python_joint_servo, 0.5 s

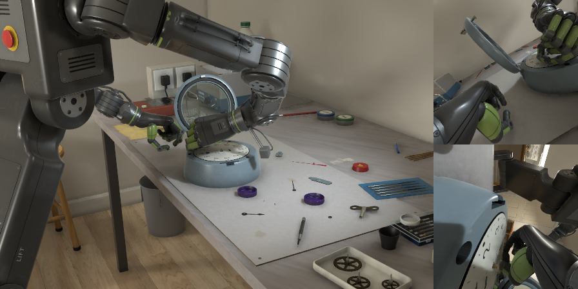R joints 60 39 -99 72 -30 69 -4, 400 -82 70, 18 82 -54, -96 26 7, 0, tips 17 39 106, 19 52 108, 6 44 71, -10 40 64, -21 39 58. L joints 49 40 -97 99 -13 -25 92, 449 45 25, 16 -34 -93, -83 47 -31, 3, tips 17 -34 107, 18 -60 107, 6 -43 74, -10 -40 66, -21 -39 59. Torso joints 470. Base. Camera -638 -989 554, 74 59 -33, 61 -79 -4
right.servo_j([1.055, 0.674, -1.726, 1.249, -0.521, 1.200, -0.063])
right.gripper.move(0.000)
right.move_thumb(0.017, 0.039, 0.106)
right.move_index(0.019, 0.052, 0.108)
right.move_middle(0.006, 0.044, 0.071)
right.move_ring(-0.010, 0.040, 0.064)
right.move_little(-0.021, 0.039, 0.058)
left.servo_j([0.861, 0.707, -1.685, 1.725, -0.227, -0.444, 1.610])
left.gripper.move(0.003)
left.move_thumb(0.017, -0.034, 0.107)
left.move_index(0.018, -0.060, 0.107)
left.move_middle(0.006, -0.043, 0.074)
left.move_ring(-0.010, -0.040, 0.066)
left.move_little(-0.021, -0.039, 0.059)
torso.move(0.470)
base.move(0.000, 0.000, 0.000)

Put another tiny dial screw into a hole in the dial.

right.servo_j([1.050, 0.670, -1.726, 1.240, -0.521, 1.201, -0.068])
right.move_thumb(0.017, 0.040, 0.105)
right.move_index(0.020, 0.051, 0.108)
right.move_ring(-0.010, 0.040, 0.063)
left.move_middle(0.006, -0.043, 0.073)
